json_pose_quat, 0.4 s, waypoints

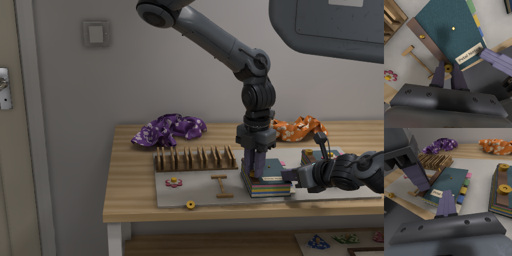R 359 244 68, 40 82 -41, 90 -44 0, 0. L 328 325 75, 0 0 -100, -22 -98 0, 20. Base. Camera -919 -149 731, 82 43 -38, 47 -88 1
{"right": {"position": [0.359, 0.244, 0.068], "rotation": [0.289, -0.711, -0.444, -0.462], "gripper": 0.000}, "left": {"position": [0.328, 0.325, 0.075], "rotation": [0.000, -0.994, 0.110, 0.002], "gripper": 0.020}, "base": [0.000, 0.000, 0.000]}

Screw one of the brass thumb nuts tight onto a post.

{"right": {"position": [0.358, 0.242, 0.062], "rotation": [0.285, -0.715, -0.447, -0.456]}, "left": {"position": [0.327, 0.326, 0.075], "rotation": [0.001, -0.832, 0.554, 0.002], "gripper": 0.000}}
